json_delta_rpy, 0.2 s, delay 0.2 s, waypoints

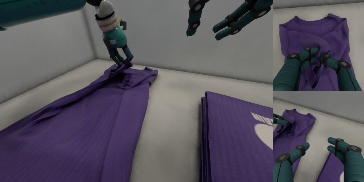R 450 -94 232, 56 13 -82, 22 -98 -1, 46, tips 0 -32 146, 12 31 147, -12 31 147. L 571 134 95, 38 -14 -91, -33 -94 1, 0, tips 0 5 142, 12 -7 145, -12 -6 144. Base. Head 10 38. Camera 193 15 246, 78 14 -62, 17 -99 0

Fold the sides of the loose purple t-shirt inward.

{"right": {"position": {"x": 0.0, "y": 0.8, "z": -0.7}, "rotation": {"roll": 0.0, "pitch": 0.4, "yaw": -0.5}, "thumb": {"thumb_x": 0.0, "thumb_y": -0.2, "thumb_z": 0.0}, "index": {"index_x": 0.0, "index_y": 0.3, "index_z": 0.0}, "middle": {"middle_x": 0.0, "middle_y": -0.5, "middle_z": 0.0}}, "left": {"position": {"x": -2.9, "y": -19.6, "z": -27.8}, "rotation": {"roll": 0.1, "pitch": 0.0, "yaw": 1.2}, "thumb": {"thumb_x": 0.0, "thumb_y": -22.7, "thumb_z": -14.2}, "index": {"index_x": 0.0, "index_y": 19.8, "index_z": -10.4}, "middle": {"middle_x": 0.0, "middle_y": 19.0, "middle_z": -10.1}}, "base": {"forward": 0.6, "left": -0.2, "turn_left": 0.0}}
